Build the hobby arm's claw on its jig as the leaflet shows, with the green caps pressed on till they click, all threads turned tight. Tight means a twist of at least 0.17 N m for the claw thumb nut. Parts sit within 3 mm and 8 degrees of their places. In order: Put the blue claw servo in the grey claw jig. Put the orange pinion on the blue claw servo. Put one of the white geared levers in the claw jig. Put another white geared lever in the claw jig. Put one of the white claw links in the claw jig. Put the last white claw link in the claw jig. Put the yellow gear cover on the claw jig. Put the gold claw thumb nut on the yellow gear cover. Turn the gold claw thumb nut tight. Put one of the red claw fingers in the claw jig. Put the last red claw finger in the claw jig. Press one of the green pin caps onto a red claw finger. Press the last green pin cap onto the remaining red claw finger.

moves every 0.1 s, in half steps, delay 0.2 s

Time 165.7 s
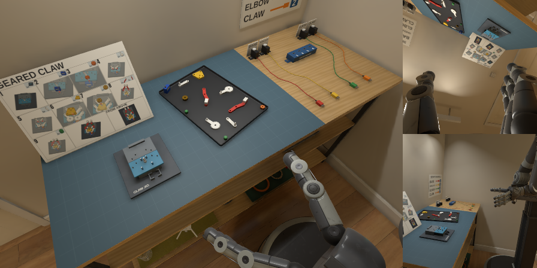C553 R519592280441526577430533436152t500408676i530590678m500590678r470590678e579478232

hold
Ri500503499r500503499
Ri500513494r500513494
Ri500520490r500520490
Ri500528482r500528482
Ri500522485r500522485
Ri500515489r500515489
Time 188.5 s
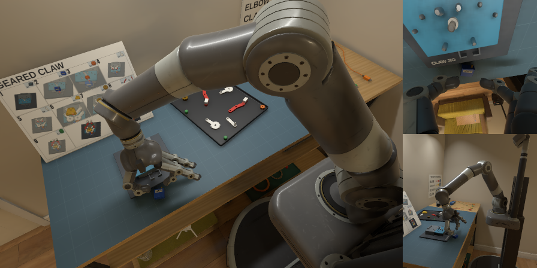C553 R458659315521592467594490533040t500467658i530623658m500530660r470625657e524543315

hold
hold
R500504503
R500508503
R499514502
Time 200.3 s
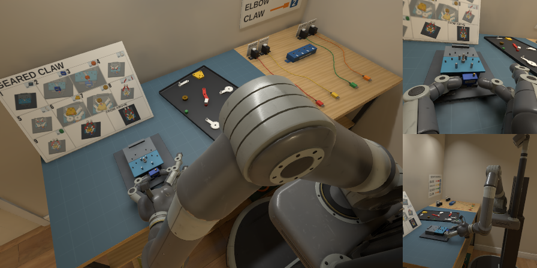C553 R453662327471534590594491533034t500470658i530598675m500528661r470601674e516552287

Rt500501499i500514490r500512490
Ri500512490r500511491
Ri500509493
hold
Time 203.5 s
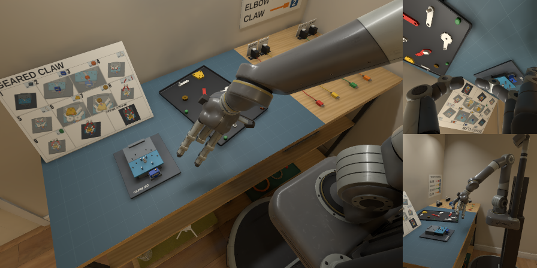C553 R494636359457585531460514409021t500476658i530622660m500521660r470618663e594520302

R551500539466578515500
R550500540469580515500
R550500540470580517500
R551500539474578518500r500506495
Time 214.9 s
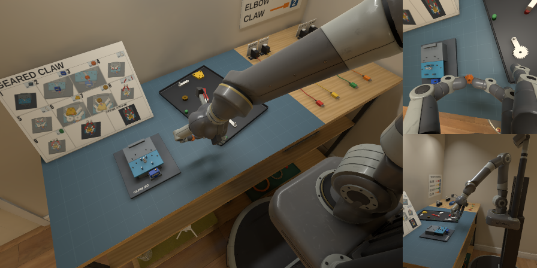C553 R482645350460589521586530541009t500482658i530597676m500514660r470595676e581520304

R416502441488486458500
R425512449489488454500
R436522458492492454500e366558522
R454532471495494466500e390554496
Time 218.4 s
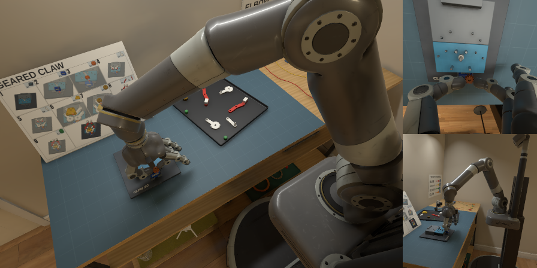C553 R455657330506600504585493552015t500479658i530600674m500517660r470599674e534536319

R502470501500496506500i500512490r500513491
R508460506502490513500i500508493r500509493
R518466516506474526500i500506495
R525480524510456540500
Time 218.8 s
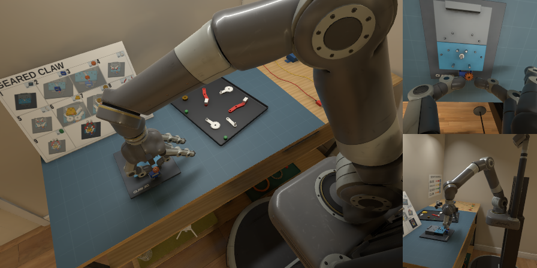C553 R455652331503600504584496554017t500479658i530620661m500519660r470622659e537535318

R529492530517446541500
R533498536524440539500
R533500539532436533500
R536500544540434524500
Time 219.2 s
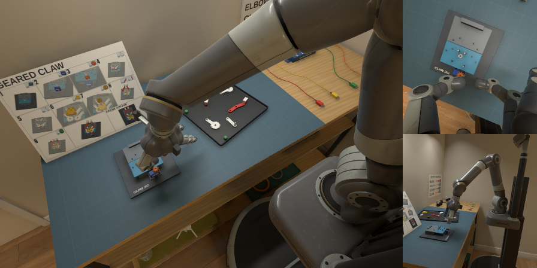C553 R459649337473596510559509580017t500479658i530624657m500519660r470624657e555526316

R536502544542432509500
R533502544542434497500
R532500546542436488500
R532498546541436483500
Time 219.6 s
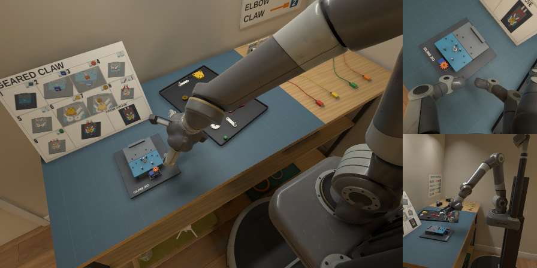C553 R467649346453587517511487599017t500479658i530624657m500519660r470624657e568522313

R534500547541436480500
R535500545541436480500
R533500544541436480500
R532498546541436480500
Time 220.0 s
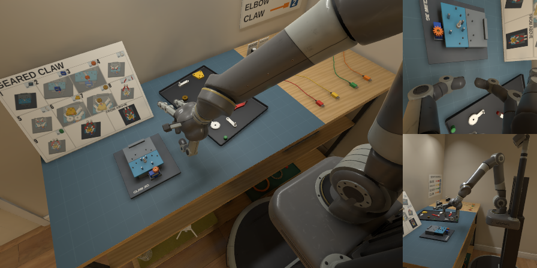C553 R474649357454586521460459582017t500479658i530624657m500519660r470624657e572521314

R532498546538436477500
R532500546538436474500
R532500546538436474500
R530498544535436475500
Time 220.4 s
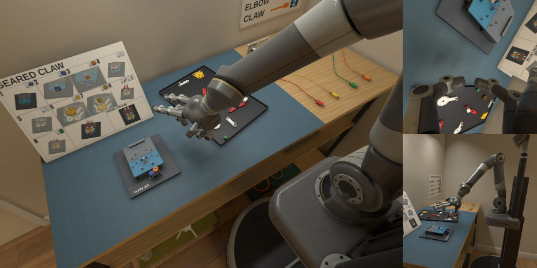C553 R481649367457586525421450536017t500479658i530624657m500519660r470624657e574521315

R529498540528442474500
R524498534516452475500
R519498530509460474500
R518498528505460473500e506508542
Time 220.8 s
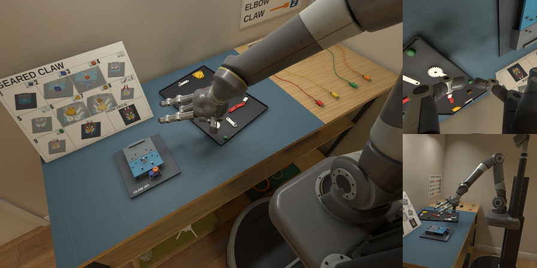C553 R487649376461588527408464484017t500479658i530624657m500519660r470624657e576521318

R517500530499456470500e511514564
R518500534493454468500
R518504534488452468500
R517516533480450467500
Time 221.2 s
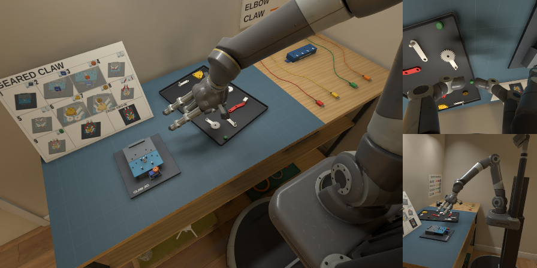C553 R492649383474595518413485453017t500479658i530624657m500519660r470624657e578523328

R514530530477456472500
R509544521482472482500
R505544510491486489500
R502528501
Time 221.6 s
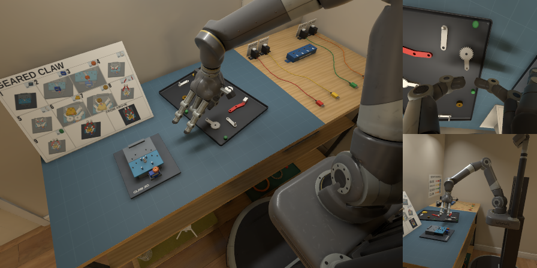C553 R496653389492600498432493427017t500479658i530624657m500519660r470624657e577532349

R500514500
hold
R498502499
hold
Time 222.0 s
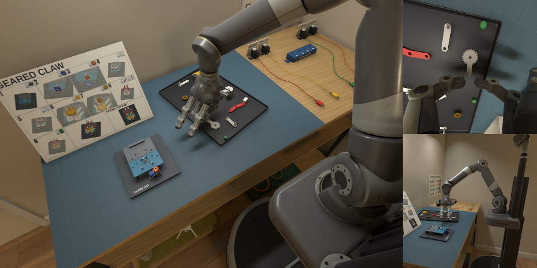C553 R496659390495600495435493424017t500479658i530624657m500519660r470624657e574537357

hold
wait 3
R501506498
R501514498
R501526498
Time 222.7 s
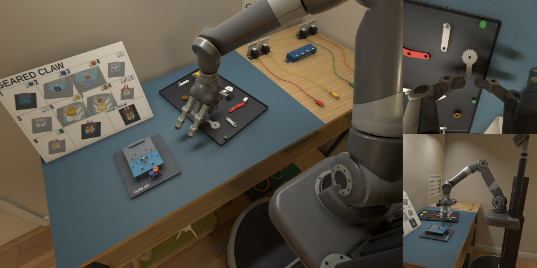C553 R496659390495600495435493424017t500479658i530624657m500519660r470624657e574537357

R501534498t500504500m500496500
R500528500t500505500m500495500
R500518500500500500500m500495500
R500508500t500504500m500495500
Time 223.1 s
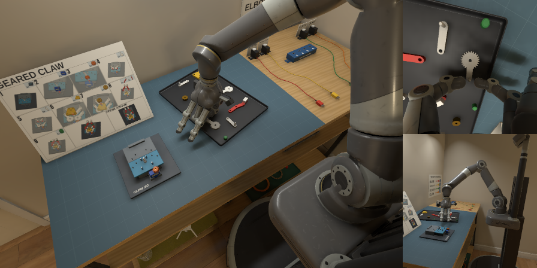C553 R496665389495600495435493424014t500480658i530624657m500518660r470624657e573539359

Rt500503500m500495500
Rt500503500m500495500
Rt500500499m500497498
Rt500502498i500496504m500495497r500496504
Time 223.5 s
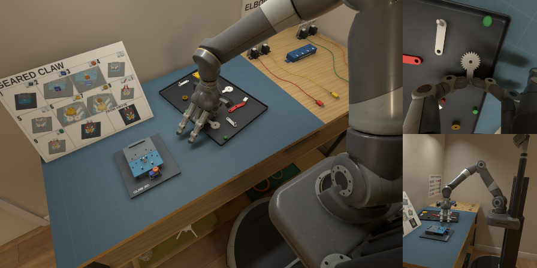C553 R496667389495600495435493424006t500484658i530624657m500513661r470624657e572540360

Ri500494505r500494505
Rt500504498i500493506m500494497r500493506
Rt500505498i500494505m500493497r500494505
Rt500505497i500493505m500492496r500493505
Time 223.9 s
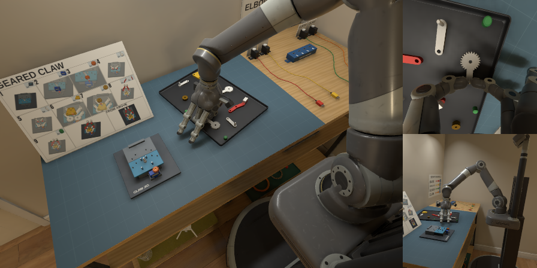C553 R496667389495600495435493424006t500483658i530620661m500512660r470620661e572540360

Rt500506497i500494504r500494504
Ri500495504m500491495r500495504
Rt500507497i500493505m500490495r500493505
R500498500
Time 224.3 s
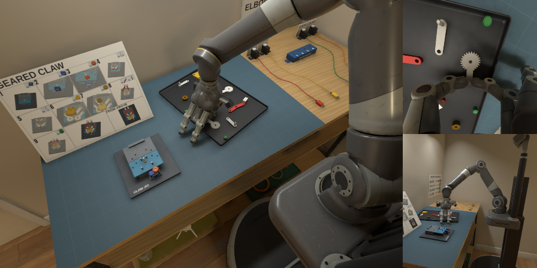C553 R496667389495600495435493424005t500484658i530612667m500512660r470612667e572539360

R500490500t500508496i500497502m500488494r500497502
R498478499t500508495i500498501r500498501
R495454496503500503500i500497502m500487493r500497501
R492432491508500506500
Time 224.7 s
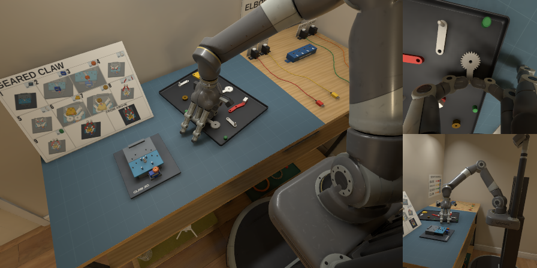C553 R496665389495600495435493424005t500484659i530608670m500513661r470607670e572539360

R480422475520498517500i500496502r500495503
R461426459529496527500i500498501r500493503
R445446445533494536500
R437468438533492539500i500498501r500496502
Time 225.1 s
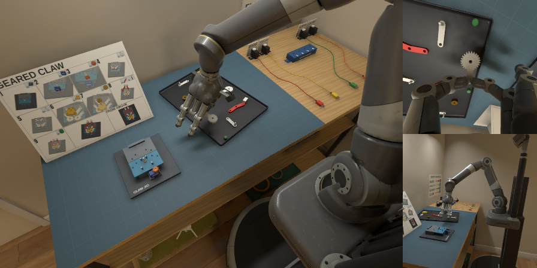C553 R492650386485599506436495423005t500484659i530603673m500512661r470603673e576531348

R436486440525492535500r500496502
R439498442518492528500
R435502444510490522500i500498501
R429502439501488514500
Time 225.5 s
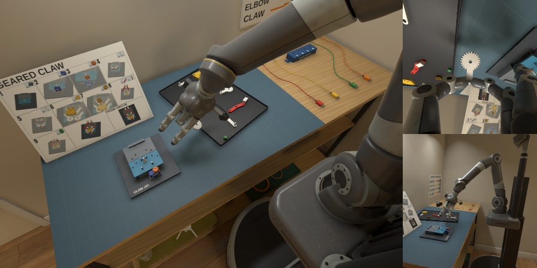C553 R478644373460588525441496419005t500484659i530602674m500512661r470597676e577523325

R428502436496488507500e471510522
R427502438495490503500i500498501e465512528
R424500438491490495500e460520544
R421498438487488484500
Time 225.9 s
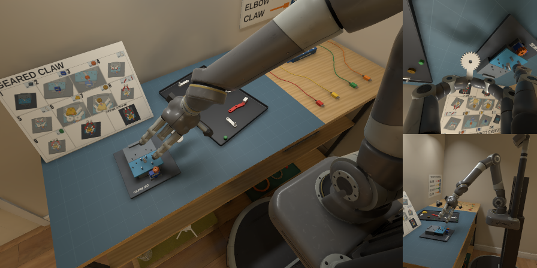C553 R462644359450584522449492415005t500484659i530600674m500512661r470595676e572523324

R426498445484488473500
R432500450482490466500e416546555
R435502453480490462500e401554539
R441510455481490460500
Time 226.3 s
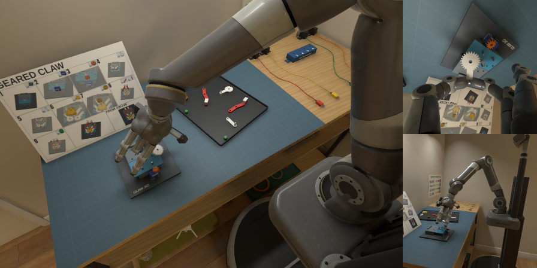C553 R446644346463592510454491411005t500484659i530599675m500512661r470595676e560530337

R452522464484494460500
R468534476489496470500
R483536486493498484500
R495526496497500495500
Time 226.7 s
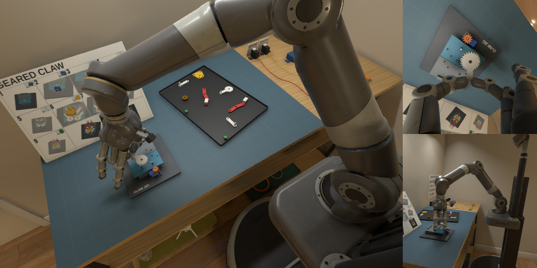C553 R435647337492600496458492410005t500484659i530599675m500512661r470595676e536544344

R502514501
R503506500500500500500
hold
hold
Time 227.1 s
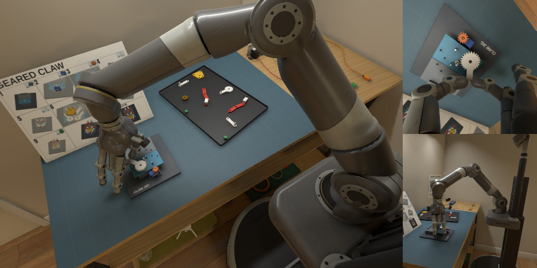C553 R434653335497600493458493410005t500484659i530599675m500512661r470595676e529551345

R500498500
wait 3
R500502500503500500500
R497504500505500497500
R497506500505500497500
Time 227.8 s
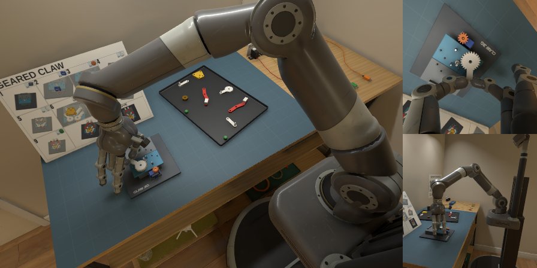C553 R434652336497600494458493410005t500484659i530599675m500512661r470595676e529551345

R500510500
R500510500
R500508500
R500510500
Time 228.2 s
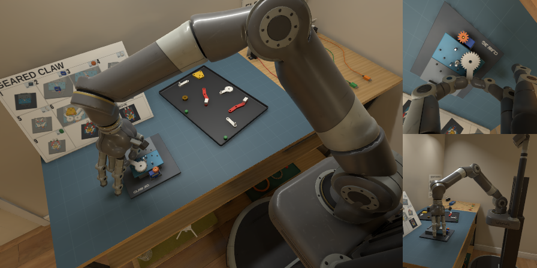C553 R433654336498600497458496410005t500484659i530599675m500512661r470595676e527551344

R500510500
R500510500
R500510500
R500508500
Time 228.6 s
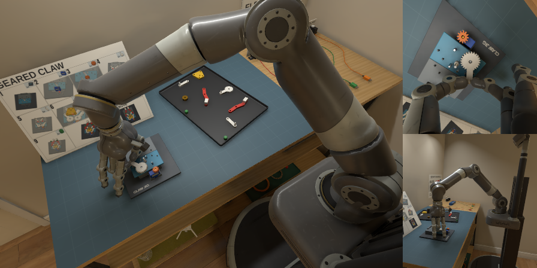C553 R433656336498600497458496409005t500484659i530599675m500512661r470595676e527552344

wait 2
R500500500t500504498m500494497
Rt500501500m500499500
Rt500498500m500501500
Rt500497500m500503500
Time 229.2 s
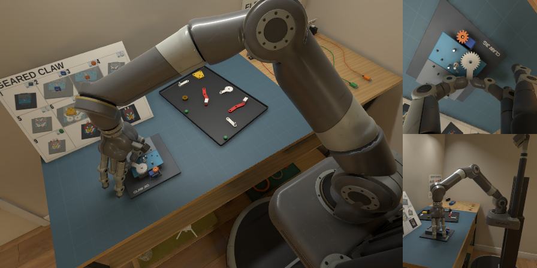C553 R433657336498600497458496409005t500484658i530599675m500512661r470595676e526553344

Rt500496500m500504500
Rt500498500i500508495m500504500r500510495
R502498501i500515491r500517491
R502492501t500500499i500520487r500517490
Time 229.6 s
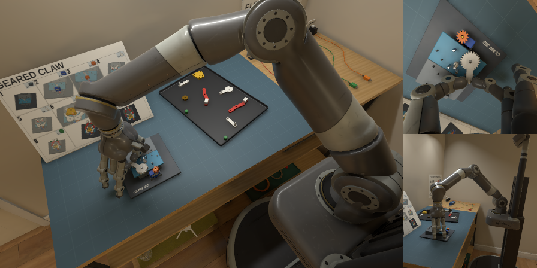C553 R433658336498600497458496409009t500482659i530599675m500515661r470595676e526553344

R502484501502502501500t500498499i500516489m500503499r500516489
R505470504503504505500i500510492r500514490
R514460512504508511500i500506494r500512491
R529466530506520524500i500504496m500501500
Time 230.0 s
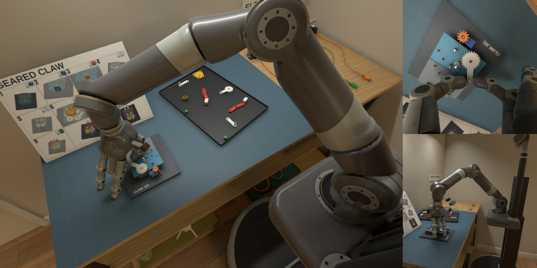C553 R433656336498600497457496410013t500481658i530618663m500517661r470612667e527552344

R547480550509534536500t500499500i500505496r500503497
R560490562507542541500
R568496568506546542500r500501499
R571502577502550541500r500504496
